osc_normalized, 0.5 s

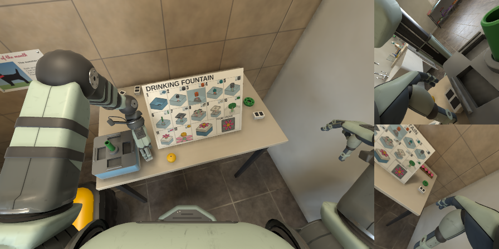R 342 -447 259, 0 0 -100, 100 0 0, 81, tips 13 -11 103, 20 89 104, 5 90 105, -8 34 56. L 406 179 74, 1 0 -100, 89 46 1, 72, tips 13 3 105, 20 -81 105, 5 -82 105, -8 -34 55. Base. Head 0 57. Camera 125 -2 699, 54 0 -84, 0 -100 0

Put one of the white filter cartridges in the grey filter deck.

[-0.001, 0.003, 0.002, 0.000, 0.000, 0.000, -1.00, 0.000, 0.000, 0.000, 0.000, 0.000, 0.000, 0.000, 0.000, 0.000, 0.000, 0.000, 0.000, 0.000, 0.002, -0.036, -0.011, -0.006, -0.005, -0.80, 0.000, 0.000, 0.000, 0.000, 0.000, 0.000, 0.000, 0.000, 0.000, 0.000, 0.000, 0.000, 0.000, 0.000, 0.000, 0.000, 0.000]
